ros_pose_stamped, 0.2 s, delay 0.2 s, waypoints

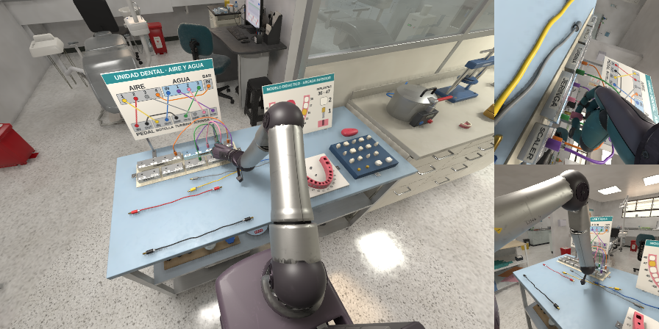R 724 18 885, 89 -22 -40, 26 97 5, 2, tips 17 34 106, 19 57 108, 6 46 62, -10 43 56, -22 42 51. Base. Camera 16 128 1605, 60 -21 -77, -33 -94 0
pose: {position: {x: 0.7238, y: 0.0182, z: 0.8854}, orientation: {x: 0.121, y: 0.828, z: -0.052, w: 0.545}}
gripper: {position: 0.0022}
thumb: {thumb_x: 0.0174, thumb_y: 0.0343, thumb_z: 0.1060}
index: {index_x: 0.0187, index_y: 0.0573, index_z: 0.1077}
middle: {middle_x: 0.0064, middle_y: 0.0458, middle_z: 0.0620}
ring: {ring_x: -0.0105, ring_y: 0.0434, ring_z: 0.0556}
little: {little_x: -0.0221, little_y: 0.0423, little_z: 0.0506}
base: {forward: 0.0000, left: 0.0000, turn_left: 0.000}

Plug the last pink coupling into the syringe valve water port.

pose: {position: {x: 0.7249, y: 0.0179, z: 0.8737}, orientation: {x: 0.127, y: 0.824, z: -0.042, w: 0.550}}
gripper: {position: 0.0007}
thumb: {thumb_x: 0.0182, thumb_y: 0.0423, thumb_z: 0.1026}
index: {index_x: 0.0201, index_y: 0.0492, index_z: 0.1034}
middle: {middle_x: 0.0064, middle_y: 0.0458, middle_z: 0.0619}
ring: {ring_x: -0.0107, ring_y: 0.0437, ring_z: 0.0555}
little: {little_x: -0.0217, little_y: 0.0422, little_z: 0.0505}
base: {forward: 0.0000, left: -0.0005, turn_left: 0.000}
